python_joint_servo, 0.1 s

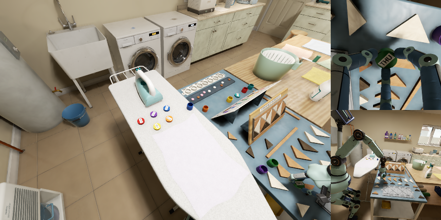R joints 16 26 102 4 42 -69, 455 -136 61, 0 0 -100, 64 77 0, 33, tips 0 -24 146, 22 12 146, -22 13 146. Torso joints 202. Base. Camera 37 255 665, 51 38 -77, 60 -80 0
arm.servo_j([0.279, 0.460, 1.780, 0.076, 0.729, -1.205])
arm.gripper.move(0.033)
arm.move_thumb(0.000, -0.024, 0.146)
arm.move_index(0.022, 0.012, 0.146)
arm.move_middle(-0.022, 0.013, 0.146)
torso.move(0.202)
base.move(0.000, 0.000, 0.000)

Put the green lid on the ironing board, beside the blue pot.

arm.servo_j([0.181, 0.386, 1.803, 0.042, 0.784, -1.203])
arm.gripper.move(0.019)
arm.move_thumb(0.000, -0.015, 0.143)
arm.move_index(0.010, 0.006, 0.141)
arm.move_middle(-0.010, 0.006, 0.141)
